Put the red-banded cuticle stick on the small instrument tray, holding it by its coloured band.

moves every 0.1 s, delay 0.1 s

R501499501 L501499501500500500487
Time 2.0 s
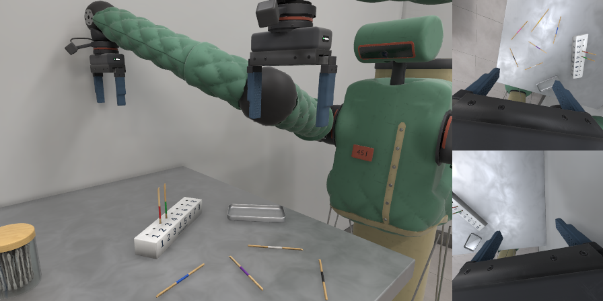C514 R420520462500600500427500569110e524508407 L524516365500600500427500568110e642479324

R499495500e500496501 L498504502499502502500
R497490498e502483504 L493511503498505506474
R494480494e505469508 L487519504496509510500
R491471490e503465511 L484525504495511513485
R489463488e501460516 L482527505495512514500
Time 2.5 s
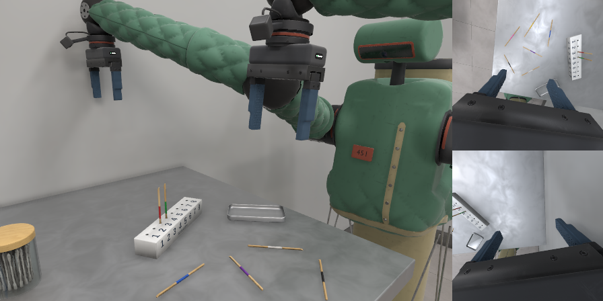C514 R418513459500600500427500569110e526496410 L519524366487599496436495576072e642484322

R487458487e499459519 L481528507495513514487
R488456489e500455523 L481527509495513514500
R489455491e500454526 L480526510495513515487
R493454493e501454529 L479525511495513515500
R495455494e499460529 L479523512495513515487
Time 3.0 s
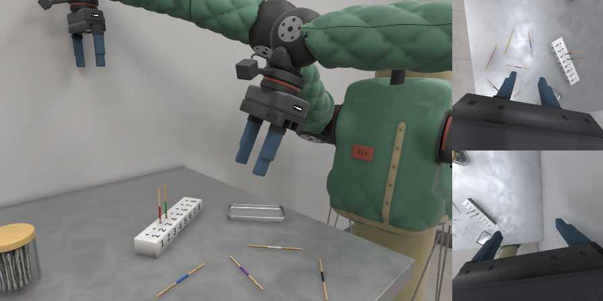C514 R412490453501600501427500569110e529470423 L508539370461592493458489590046e642494317

R495454495e496465529 L478523515494513515500
R495455495e494469531 L476522517494513515500
R495459497e489478527 L475519521495512515500
R496461497e485488521 L474516526495512515500
R497470498 L472514528495513514500
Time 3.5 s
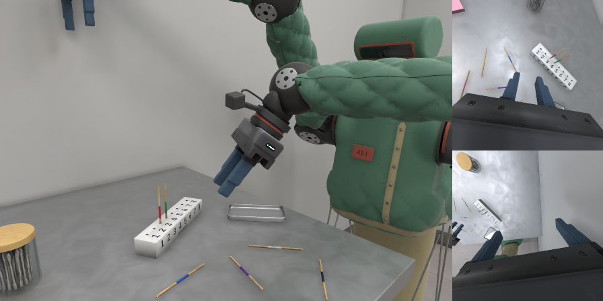C514 R409468450500600501427500568110e528454437 L495550380437577496483491598033e636505315

R499479499 L470515529495513514500
R499489500 L470517527495512514500
L470519525495512514500
L473519518496510511500
L478518511498507508500
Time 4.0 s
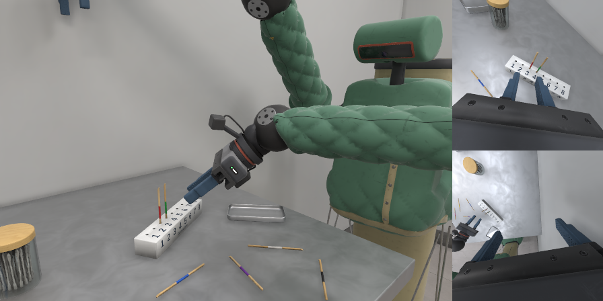C514 R408462450500600500427500569110e526452440 L479561393421561506506499600033e624518316

L487510504499503505500
L495504502
hold
hold
hold
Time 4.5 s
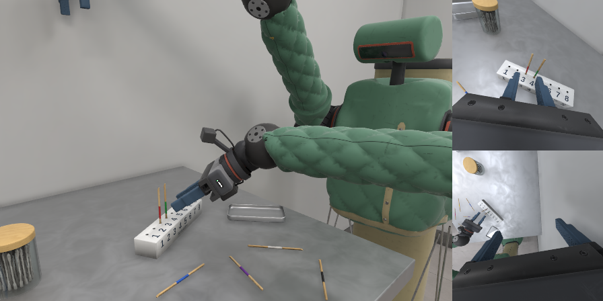C514 R408462450500600500427500569110e526452440 L475564394419558507509500600033e622523316

L501499500
hold
R503497500 L502498500e500499500
hold
hold
hold
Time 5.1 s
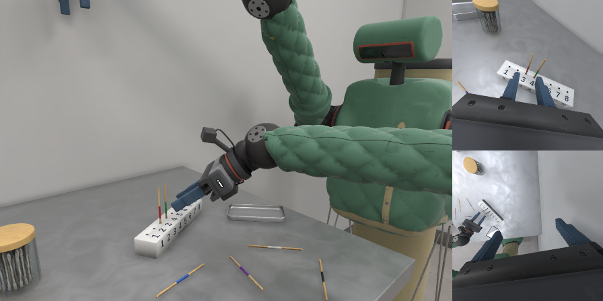C514 R408462450500600500427500569110e526452440 L476563394418557507509500600033e622522316

hold
L499500501500500500481
L497502501
L494504501
L492506500
L491506500
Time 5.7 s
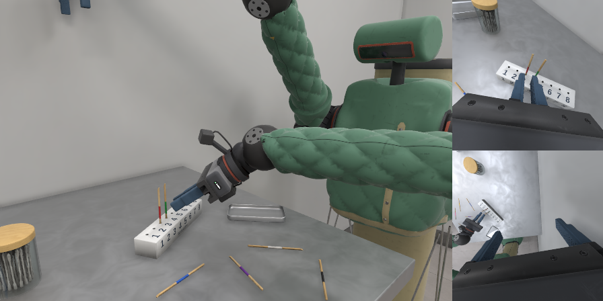C514 R408462450500600500427500569110e526452440 L473565394419558507509500600014e620523317

L491506501500501501500
L490506502
L489507501500500500500
L492505501
L495503501
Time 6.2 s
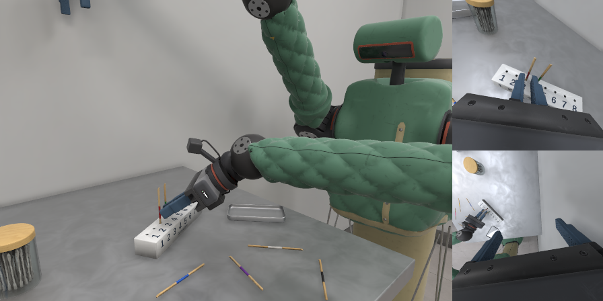C514 R408462450500600500427500569110e526452440 L467570394418557508510500600014e615526319

hold
R502498500
L502498501500500500486
hold
hold
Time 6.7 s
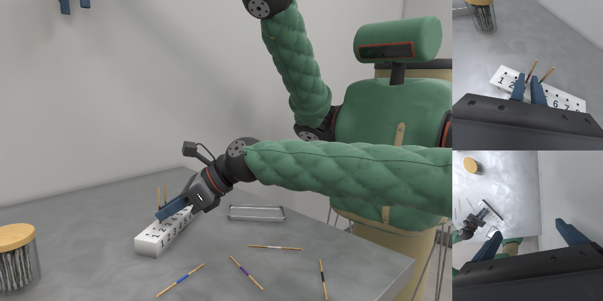C514 R408462450500600500427500569110e526452440 L466570394419557508510500600014e615526319

L501499500
hold
hold
L501494500
L501488500
L502478501
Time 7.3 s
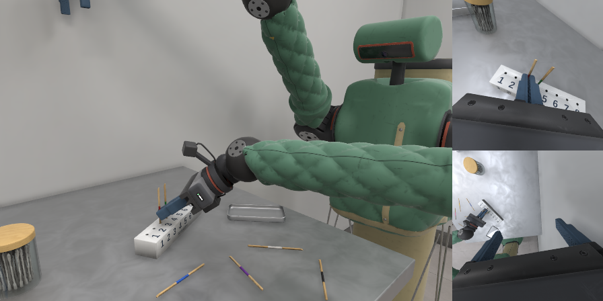C514 R408462449500600500427500569110e526452440 L466569394419557508509500600003e615525319

L505470501499500498500
L512467501499500493500
L518467502499500489500
L524471503499500485500
L529478505499500481500
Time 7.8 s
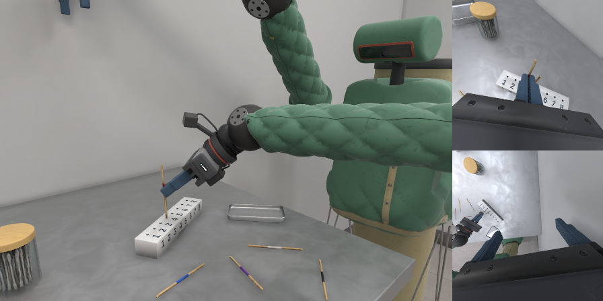C514 R408462450500600500427500569110e526452440 L472554395425566507509500600003e617507321

L532484507498500479500
L533488508498500479500
L532492510498500480500
L532494512498500480500e492483511
L531498514498500479500e488485512
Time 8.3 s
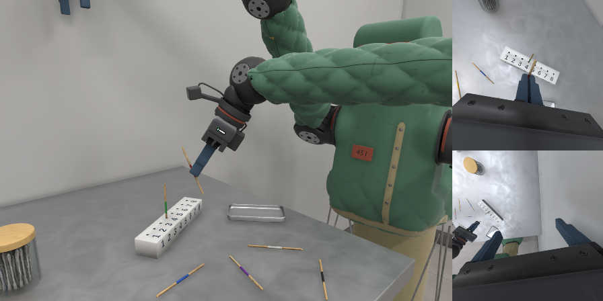C514 R408462449500600500427500569110e526452440 L487548399453588505509500600003e617493327

L531501516498500479500e485489512
L529505518498500479500e481494512
L527508518498500480500e479497513
L525511518498499480500e477500514
L524513518498499480500e475503514
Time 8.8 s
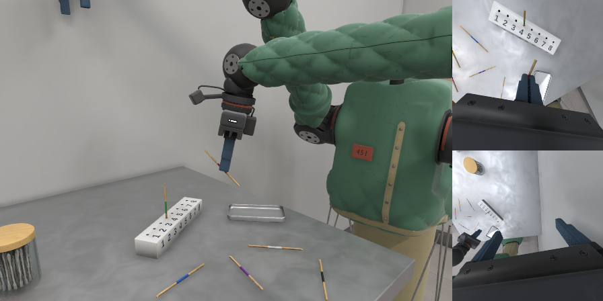C514 R408462450500600500427500569110e526452440 L501550407485599502509499600003e612487332

L523515519498500479500e473505514
L522517517498500480500e473507514
L521519516498500480500
L521520515499500480500
L519522513499500480500
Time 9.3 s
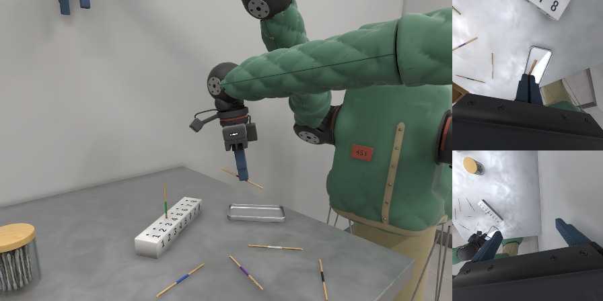C514 R408462450500600500427500569110e526452440 L513560417525597498508500600003e597489341

L517524511498500481500e473517513
L515525510498500482500
L511522507498500485500
L507518504499499489500
L505512502499500494500
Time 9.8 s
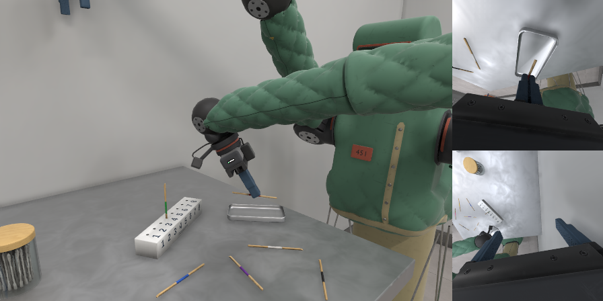C514 R408462450500600500427500569110e526452439 L520573422554584496508500600003e585496347

L503505500500500498500
hold
hold
hold
L501502501
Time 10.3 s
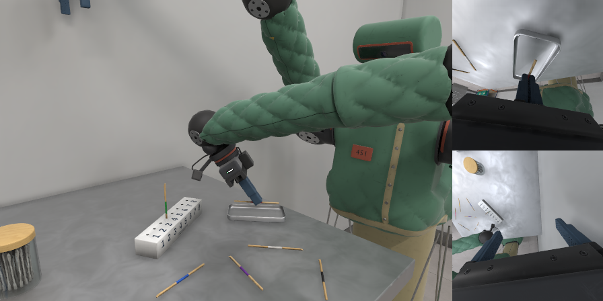C514 R408462450500600500427500569110e527452439 L521575422557582496507499600003e584498347

L501506501
L501510500499500500500e494508502
R502498500 L501511500499499500500e494508502
L501509500
L501506500500500500500
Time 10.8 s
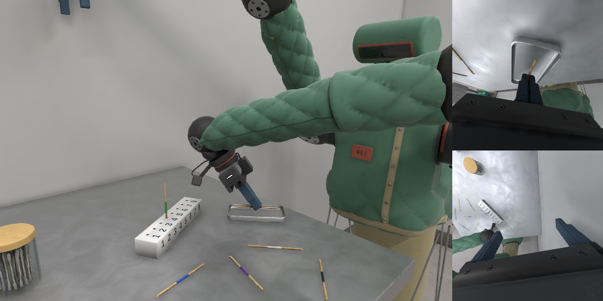C514 R408462450500600500427500569110e526452439 L521580422557582496507500600003e583500347

hold
hold
hold
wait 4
L502498501500500500512
hold
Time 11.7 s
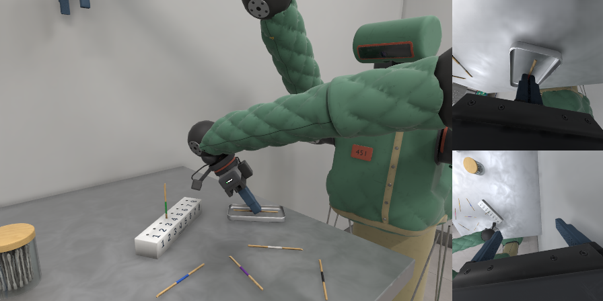C514 R408462450500600500427500569110e526452439 L521581422557582496507500600003e583500347

hold
hold
L501495500
L501488500
L502476500500500502500e505491499
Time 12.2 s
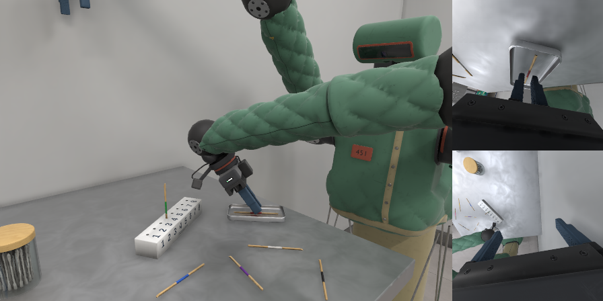C514 R408462450500600500427500569110e526452439 L521579422558582496507500600015e583500347

L504462500500500506500e513481497
L507453501501500510513e521475494
L509447501501500514500e528473490
L509453501501500514524e527477490
L507465501501500511500e520485492
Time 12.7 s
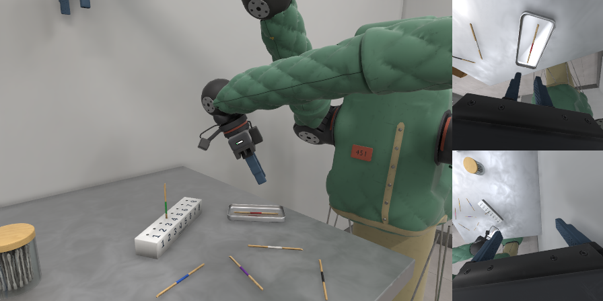C514 R409462450500600500427500569110e527452440 L524556422541591496507501600040e596485344

L504480501501500506500e511494495
L502491501
hold
L501498500
hold
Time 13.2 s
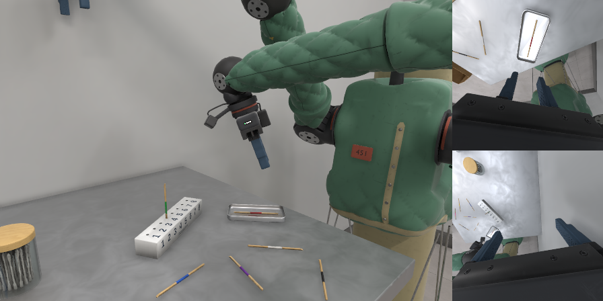C514 R408462450500600500427500569110e526452440 L524551423536593497507500600040e599482343

hold
L502499500
L502499500
hold
hold
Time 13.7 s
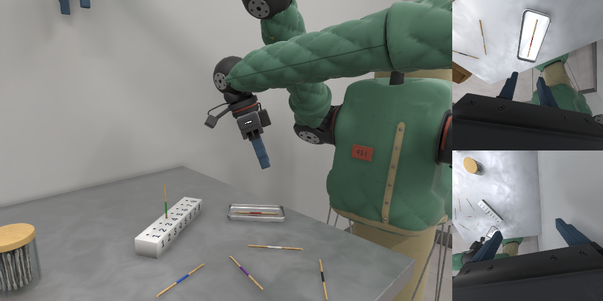C514 R408462450500600500427500569110e526452440 L525551423536593497507500600040e599482343

hold
hold
hold
hold
hold
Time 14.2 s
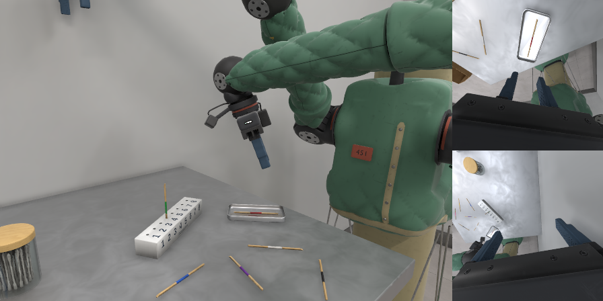C514 R408462450500600500427500569110e526452440 L525551423536593497507500600040e599482343

hold
hold
hold
hold
hold
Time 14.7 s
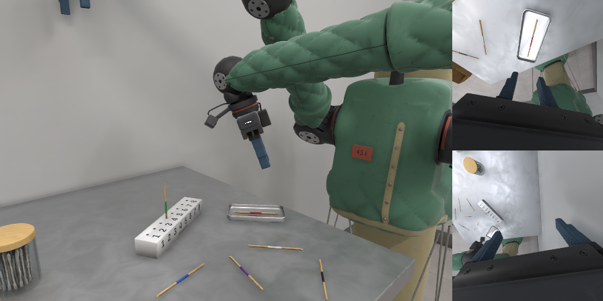C514 R408462450500600500427500569110e526452440 L525551423536593497507500600040e599482343

done
